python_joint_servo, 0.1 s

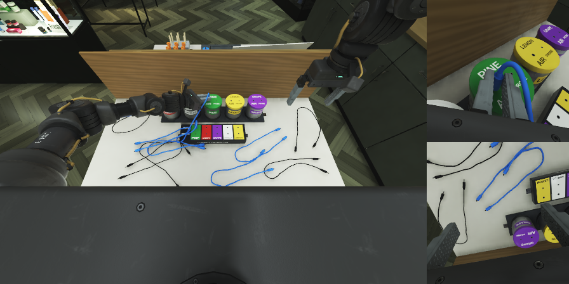R joints -37 144 39 126 -55 25 169, 429 -300 373, 0 0 -100, 0 100 0, 110. L joints 62 28 -93 81 -3 -4 -110, 661 33 150, 53 -74 -40, -81 -59 2, 12. Torso joints 833. Base. Head 0 63. Camera 111 2 709, 46 0 -89, 0 -100 0
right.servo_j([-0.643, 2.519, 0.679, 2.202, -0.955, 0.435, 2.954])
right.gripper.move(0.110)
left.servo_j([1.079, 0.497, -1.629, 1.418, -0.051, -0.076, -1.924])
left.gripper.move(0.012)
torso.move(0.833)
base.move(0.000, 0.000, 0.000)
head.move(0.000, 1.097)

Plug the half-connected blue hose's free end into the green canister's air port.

right.servo_j([-0.646, 2.516, 0.675, 2.195, -0.955, 0.437, 2.944])
left.servo_j([1.077, 0.479, -1.631, 1.403, -0.058, -0.076, -1.919])
left.gripper.move(0.000)
